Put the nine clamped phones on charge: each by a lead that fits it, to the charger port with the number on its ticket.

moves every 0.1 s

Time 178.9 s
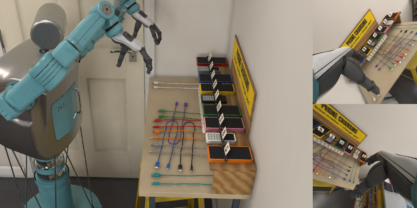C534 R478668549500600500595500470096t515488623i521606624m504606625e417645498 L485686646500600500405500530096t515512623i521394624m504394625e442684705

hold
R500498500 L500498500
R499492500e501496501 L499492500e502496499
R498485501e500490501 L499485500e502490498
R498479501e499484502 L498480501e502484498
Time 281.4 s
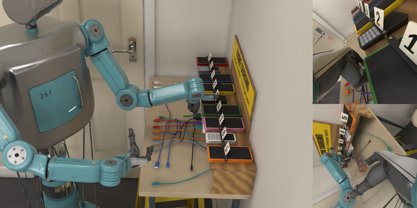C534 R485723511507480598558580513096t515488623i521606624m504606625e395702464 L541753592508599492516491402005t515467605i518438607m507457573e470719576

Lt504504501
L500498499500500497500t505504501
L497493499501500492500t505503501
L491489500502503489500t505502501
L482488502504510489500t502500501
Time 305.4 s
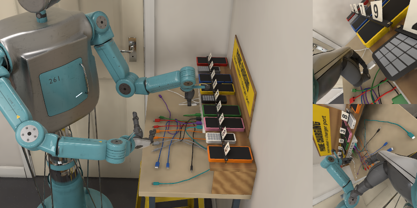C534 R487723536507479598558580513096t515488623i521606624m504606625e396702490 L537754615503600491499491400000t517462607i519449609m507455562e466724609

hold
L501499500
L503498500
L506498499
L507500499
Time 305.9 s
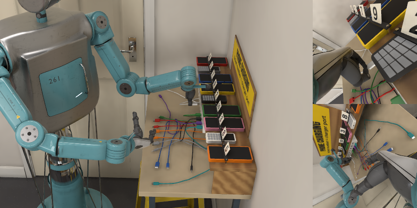C534 R487723536507479598558580513096t515488623i521606624m504606625e396702490 L538754615503600491499491400000t517462607i519449609m507455562e467723609

L505500500
L503499500t502490494i502510493
Lt503488493i503512492
Lt503486491i503513490
Lt503484490i503515489
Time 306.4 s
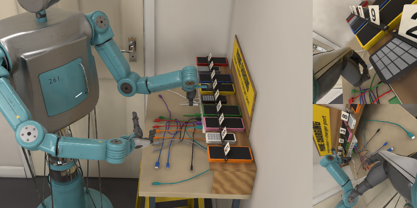C534 R487723536507479598558580513096t515488623i521606624m504606625e396702490 L539754614503600491499491400000t516462607i519449609m507455562e468723609

L503500500500500499500
L505500500500501497500t503485490i503514489
L506499500500501496500t503486491i503513490
L507499500499501496500t503487492i503512491
L508499500499501497500
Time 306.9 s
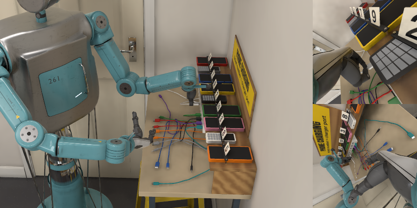C534 R487723536507479598559580513096t515488623i521606624m504606625e396702490 L539754615507599490498491400000t516462607i519449609m507455562e467723609

L509499500t504488493
L509499500t504488493i503511492
hold
Lt504489494
L503499500
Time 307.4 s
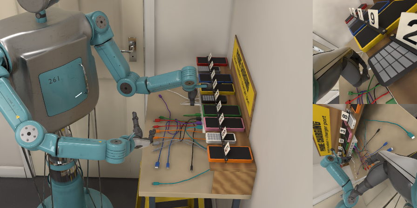C534 R487723536507479598559580513096t515488623i521606624m504606625e396702490 L541753615508599490498490401000t515462607i519448609m507455562e468723609

hold
L502500500
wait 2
Lt503491494i502509493m500501501
Lt503496497i501502496m500502504
Lt502503500i499493498m499501506
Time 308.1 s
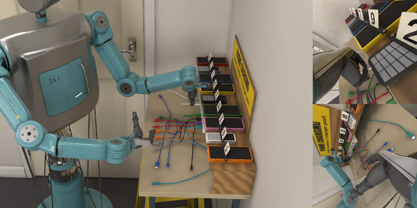C534 R487723536507479598558580513096t515488623i521606624m504606625e396702490 L541754614508599490497490401000t516462606i519448608m507456565e467723609

Lt502506501i498491499m499500508
Li499490500m499498505
Lt502506501m500500505
L501500499t502504500i500498501m500501504
Li500501500
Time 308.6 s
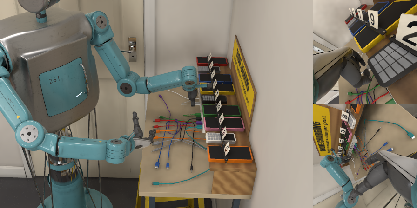C534 R487723536507479598558580513096t515488623i521606624m504606625e396702490 L541753615508599490497490401007t517468607i518438608m506456574e468723609

L499498500500500498500
L497494500500500494500t502501500
L490490500501501491500t502500500
L481488501503503490500t500498500
L476488502504506490500t499498500
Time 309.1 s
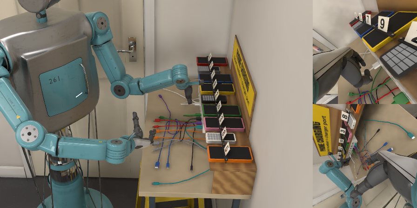C534 R487723536507479598558580513096t515488623i521606624m504606625e396702490 L536749615521597492493493400006t519469607i518439608m506457574e460727611

L474489503504507491500
L477491502504506493500
L482493502503505495500
L489496501502503497500
hold
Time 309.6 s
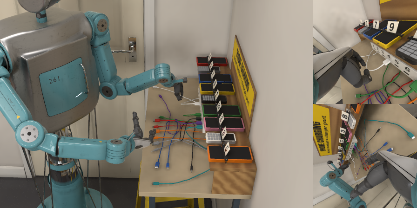C534 R487723536507479598558580513096t515488623i521606624m504606625e396702490 L527745616531595495484500401005t518468607i518439608m506457574e447731616

hold
hold
hold
L499500500500507500500t500501500i500499500
L497501500501515500500
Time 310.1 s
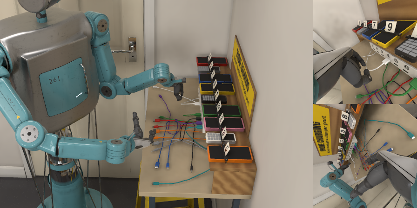C534 R487723536507479598558580513096t515488623i521606624m504606625e396702490 L527745616530595493477500403005t518468607i518438608m506457574e446732617

L494501500501522501500e486503528
L493501500501528501500
L494501500501531501500e486498546
L493501500501533501500e493492560
L493501499501534501500e494488560
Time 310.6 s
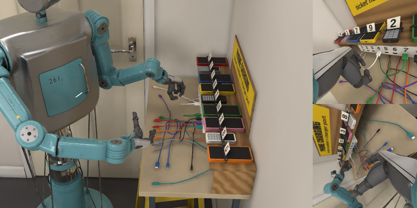C534 R487723536507479598558580513096t515488623i521606624m504606625e396702490 L523746615522596482430502428006t518468607i518438608m506457574e439731639

L492501499501534501500e492485551
L493500499500533501500e492483545
L493500499500533501500e495480543
L494501499501534501500e498477542
L494501499501534501500e503474540
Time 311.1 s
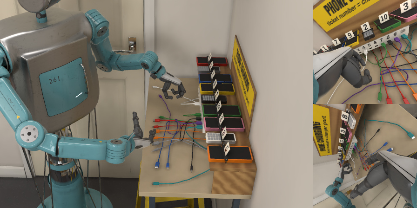C534 R487723536507480598558580513096t515488623i521606624m504606625e396702490 L519746614506597476402501482006t518468607i518438608m506457574e436721663

L494501498501533501500e507471538
L494502498501533501500
L495503499500533500500
L497506499500533500500
L499508498500534499500
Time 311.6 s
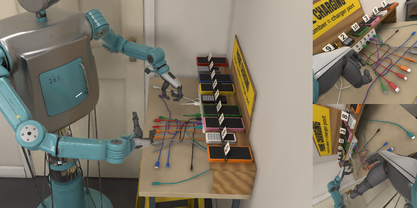C534 R487723536507479598558580513096t515488623i521606624m504606625e396702490 L515748613491597479409501543006t518468607i518438608m506457574e442705681

L500509498501534499500
L500510498501533499500e531475509
L500510497500533499500e530483501
L500510497500534499500
L499509497500534499500
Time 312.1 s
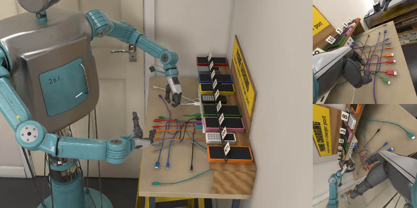C534 R487723536507480598558580513096t515488623i521606624m504606625e396702490 L515754612482598489451501587006t518468607i518438608m506457574e459693684

L499509497500534499500
L499509497501534498500
L499510497501533498500
L499510497501533499500
L499509498500531499500
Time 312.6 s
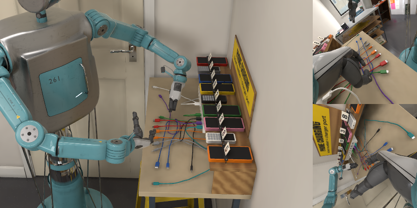C534 R487723536507480598558580513096t515488623i521606624m504606625e396702490 L514759611482598501510501599006t518468607i518438608m506457574e473693676

L499507498500527499500
L498506498501520499500
L499504499501513499500
L500502500500507499500
L500501499500503500500
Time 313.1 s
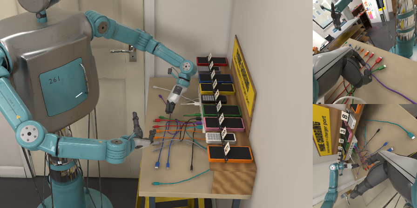C534 R487723536507480598558580513096t515488623i521606624m504606625e396702490 L514761610484599506537500593006t518468607i518438608m506457574e479696669

hold
L500500500
hold
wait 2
L496506500500503500500
L491512501500506500500
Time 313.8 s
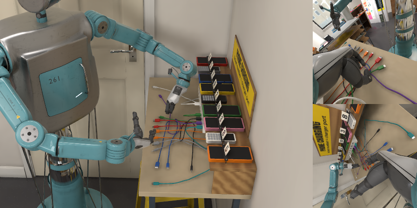C534 R487723536507479598558580513096t515488623i521606624m504606625e396702490 L513762610484598507539500592006t518468607i518438608m506457574e479697668

L488516501500509500500
L487519502499511500500
L490520502496509502500
L493520501492506505500
L497516501491503506500
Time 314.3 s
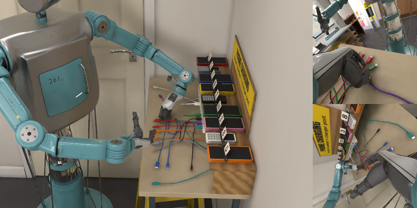C534 R487723536507480598558580513096t515488623i521606624m504606625e396702490 L508772611482598503552507585006t518468607i518438608m506457574e478702664

L499512501493501505500
L500506500496500503500
hold
hold
Lt500498501i500502501
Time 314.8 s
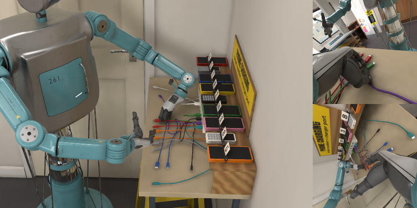C534 R487723536507480598558580513096t515488623i521606624m504606625e396702490 L508774611477597496552516584006t518468606i518438608m506457574e478705661

Lt499495500i500505500
hold
Lt499497501i500505500
Li501505500
Lt500499501i501505500
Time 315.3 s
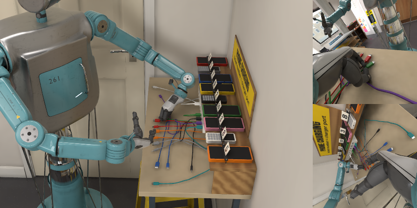C534 R487723536507479598558580513096t515488623i521606624m504606625e396702490 L508774611477597496552516584000t518464606i519444608m506457574e478705661

Lt500499501i501505500
Lt500501501i501505500
Lt500500499i500502499
Lt500496498i500505497m500500497
Lt501492497i501508495
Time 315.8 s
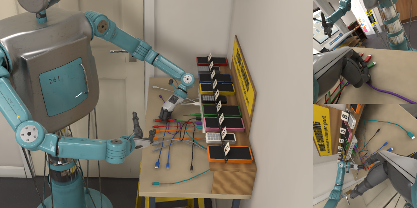C534 R487723536507479598558580513096t515488623i521606624m504606625e396702490 L508774611477597496552516584000t518463605i519448608m506457574e478705661

Lt501492497m500500497
Lm500500497
Lm500500497
Lm500500497
Lm500500497
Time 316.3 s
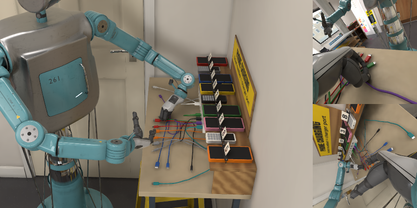C534 R487723536507479598558580513096t515488623i521606624m504606625e396702490 L508774611477597496552516584000t518462605i519448608m506457568e478705661

Lm500500497
hold
Lm500500497
hold
L499497500503500498500
L499490500507500495500m500499498
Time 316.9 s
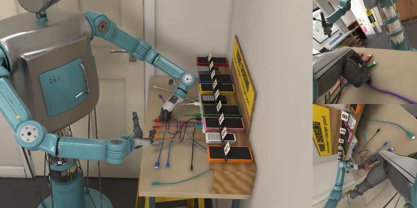C534 R487723536507479598558580513096t515488623i521606624m504606625e396702490 L508774611478597498553514584000t518462606i519448608m506456564e478704662

L499486507509497494500
L499487516509493495500t500495498i501505497
L498493524506489497500t500496499i501504498
L498501528502487499500i501505497
L498509522500490500500i501504498
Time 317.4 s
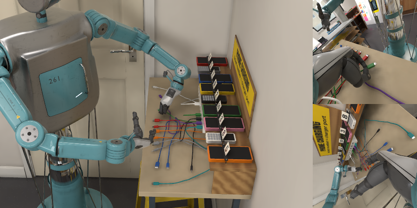C534 R487723536507479598558580513096t515488623i521606624m504606625e396702490 L507770620484598507541500591000t518463606i519448608m506455563e474696674

L499516512
L500514504500499500500m500500501
hold
hold
Lm500500501
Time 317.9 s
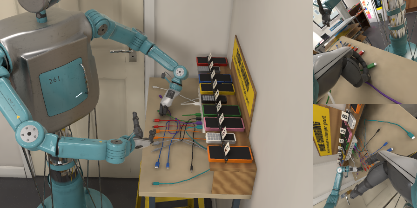C534 R487723536507480598558580513096t515488623i521606624m504606625e396702490 L507774623484598506537500593000t517463606i520448608m506455564e472698674

Lt500497498i500502498m500500502
Lt500501499i499496499m500501506
Lt500505500i499491499m500499507
Lt500506501i498491500m500500505
Lt500505501
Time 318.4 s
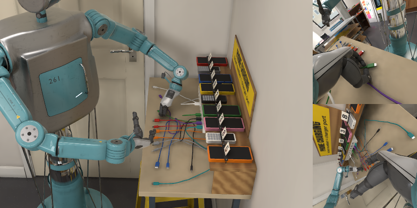C534 R487723536507479598558580513096t515488623i521606624m504606625e396702490 L507774623484598507537500593005t517467606i518440608m506455571e472698674

Li499497500m500500502
Li500499500m500500502
Lm500500502
L500495500
L500488500m500500501
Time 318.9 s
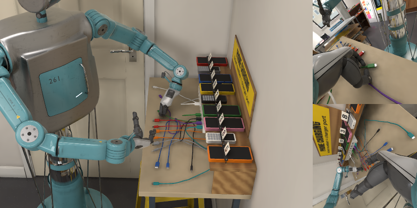C534 R487723536507479598558580513096t515488623i521606624m504606625e396702490 L507773623484598506537500593007t517468607i518438608m506456573e472697674

L500482500m500501501
L499479500
L500480500m500500501
L500484500m500500501
L500491500
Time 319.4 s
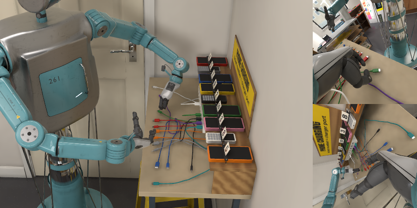C534 R487723536507479598558580513096t515488623i521606624m504606625e396702490 L506763623484599507537500593006t517469607i518438608m506456574e472691678

hold
hold
L503494494500495502500i500499500
L506489488501489503500e504495500
L508488482501484504500
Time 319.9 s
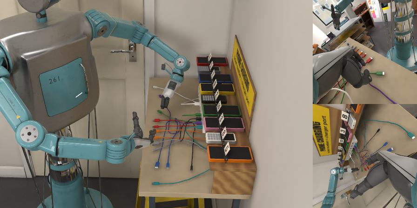C534 R487723536507479598558580513096t515488623i521606624m504606625e396702490 L508760620480598506527500596007t517469607i518437608m506457574e473690678

L508492479501481505500
L507498478501481505500
L505503480500483505500
L503506485500487504500
L502506490500490502500
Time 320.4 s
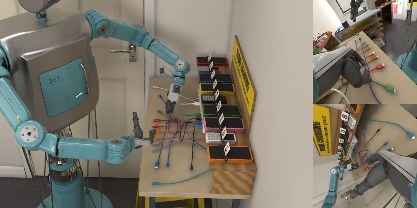C534 R487723536507480598558580513096t515488623i521606624m504606625e396702490 L510760610471596500498500600007t517469607i518437608m506457574e474693676

L501504494
L500502498500498500500
hold
L500500500
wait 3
L494507498500503499500
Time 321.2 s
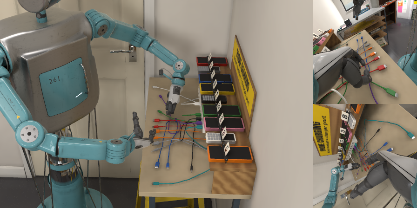C534 R487723536507479598558580513096t515488623i521606624m504606625e396702490 L511761609471596499494500600007t517469607i518437608m506457574e474694675

L487515496500507498500
L483521494500509497500
L483523494500509497500
L488524496500506498500
L495521499
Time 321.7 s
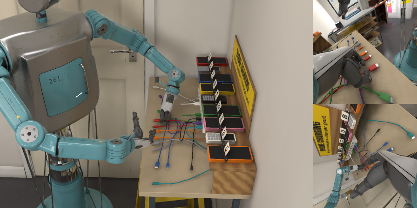C534 R487723536507480598558580513096t515488623i521606624m504606625e396702490 L504772606475597502507500600007t517469607i518437608m506457574e471699673

L499512500500501500500
L500504500
Lt500501500
hold
hold
